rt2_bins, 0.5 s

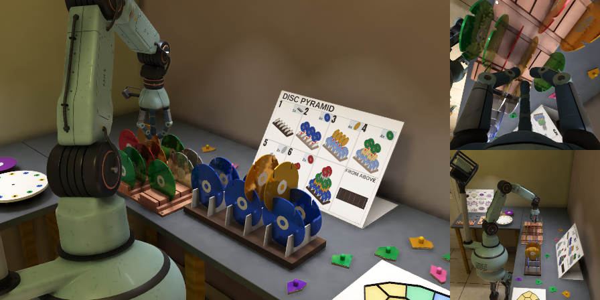R 347 -310 152, 5 2 -100, 24 -97 -1, 19, tips 0 -18 147, 15 9 146, -15 9 146. Base. Camera -989 232 687, 79 -47 -38, -51 -86 1

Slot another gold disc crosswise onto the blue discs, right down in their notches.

0 128 128 104 128 128 128 243 128 135 128 124 125 128 133 125 128 128 128 128
